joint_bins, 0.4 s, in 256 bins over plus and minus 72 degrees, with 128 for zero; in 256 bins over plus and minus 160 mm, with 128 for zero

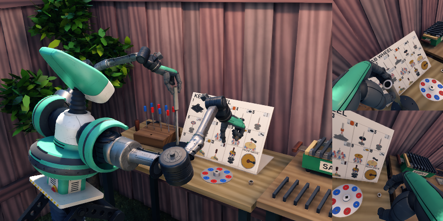R joints 105 84 -73 107 -100 73 -139, 541 -393 241, 4 16 -99, 97 -25 0, 41, tips 15 19 124, 23 75 126, 6 75 125, -10 40 66, -22 40 59. L joints 132 25 -87 89 90 -71 69, 555 -59 374, -1 -33 -94, -99 13 -4, 14, tips 16 -31 124, 24 -60 125, 6 -59 126, -11 -43 56, -22 -42 51. Torso joints 168. Base. Camera -529 -1230 888, 61 70 -36, 74 -67 -5

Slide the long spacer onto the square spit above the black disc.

128 128 128 128 128 128 128 109 128 128 128 128 128 128 128 128 128 128 128 128 128 128 128 126 129 127 131 126 129 130 1 128 128 128 128 128 128 128 128 128 128 128 128 128 128 128 128 128 128 128
